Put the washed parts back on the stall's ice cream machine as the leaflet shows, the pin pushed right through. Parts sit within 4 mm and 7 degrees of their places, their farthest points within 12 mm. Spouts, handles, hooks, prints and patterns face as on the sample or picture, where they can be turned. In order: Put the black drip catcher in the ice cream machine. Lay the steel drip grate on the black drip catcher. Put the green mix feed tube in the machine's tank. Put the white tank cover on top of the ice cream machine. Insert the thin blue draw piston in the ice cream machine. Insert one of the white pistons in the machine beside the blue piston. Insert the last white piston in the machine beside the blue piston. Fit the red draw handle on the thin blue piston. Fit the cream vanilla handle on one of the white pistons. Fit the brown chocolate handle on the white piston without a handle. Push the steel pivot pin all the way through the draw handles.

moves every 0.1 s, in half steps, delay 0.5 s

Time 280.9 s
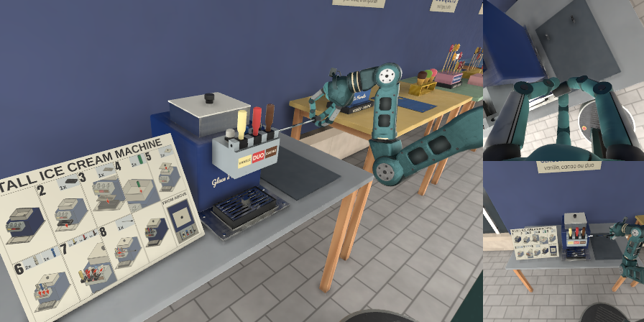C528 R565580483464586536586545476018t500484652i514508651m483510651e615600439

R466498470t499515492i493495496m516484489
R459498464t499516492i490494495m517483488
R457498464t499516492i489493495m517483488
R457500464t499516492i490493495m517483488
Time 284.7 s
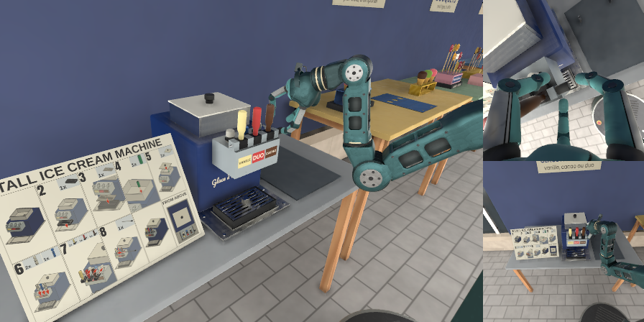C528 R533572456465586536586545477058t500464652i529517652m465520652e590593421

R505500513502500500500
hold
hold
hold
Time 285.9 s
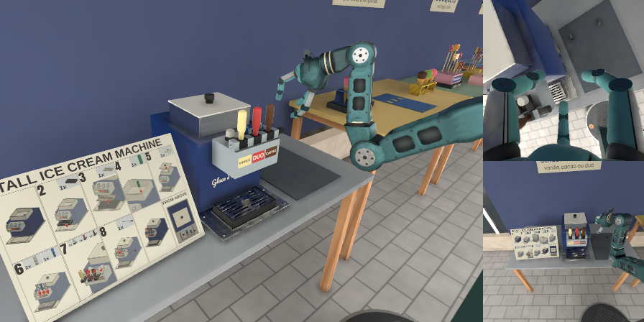C528 R541567474463586535587545480069t500457653i537521653m462522652e594588438

hold
hold
hold
hold
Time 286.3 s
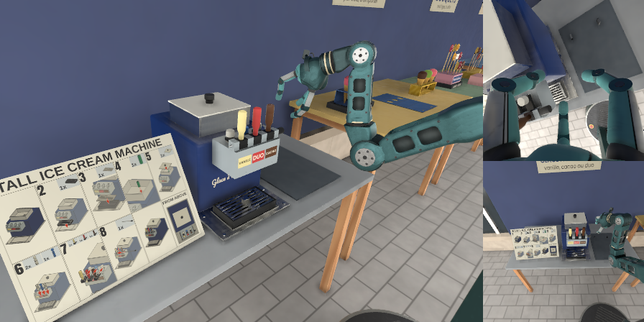C528 R541567474463586535587545480069t500457653i537521653m462522652e594588438

done
